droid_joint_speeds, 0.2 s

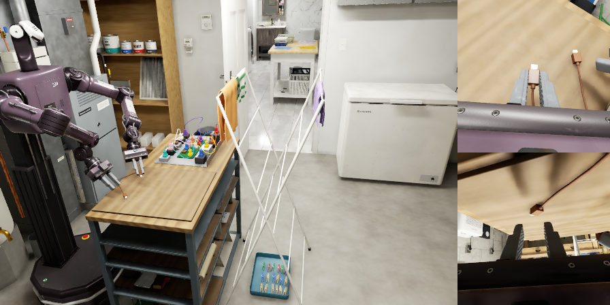R joints 83 13 -128 111 -77 -64 -150, 444 -102 69, 72 -12 -68, 17 98 1, 29. L joints 51 45 -83 102 -23 -18 64, 516 15 82, 44 -59 -68, -81 -59 -1, 15. Torso joints 807. Base. Camera 1297 -1257 848, -22 87 -43, 97 23 -4

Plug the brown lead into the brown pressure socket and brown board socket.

[0.33, 0.39, 0.03, 0.20, 0.87, 0.51, -0.47, 0.74, 0.08, -0.05, -0.01, -0.25, -0.16, 0.46, -0.19, 1.00, -0.001, 0.000, 0.000, 0.00]
